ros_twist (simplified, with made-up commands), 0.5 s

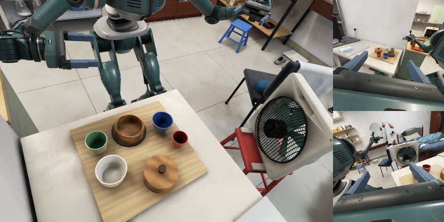R 341 -309 264, 23 97 -7, 97 -23 -4, 110. L 390 334 325, 31 -95 -7, -95 -31 -10, 110. Base. Camera 857 -450 639, -45 46 -77, 53 83 19

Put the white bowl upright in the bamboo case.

right_twist: {linear: {x: 0.010, y: -0.002, z: -0.004}, angular: {x: -0.02, y: 0.01, z: -0.04}}
right_gripper: {position: 0.110}
left_twist: {linear: {x: 0.000, y: 0.000, z: 0.000}, angular: {x: 0.00, y: 0.00, z: 0.00}}
left_gripper: {position: 0.110}
cmd_vel: {linear: {x: 0.000, y: -0.002}, angular: {z: -0.007}}
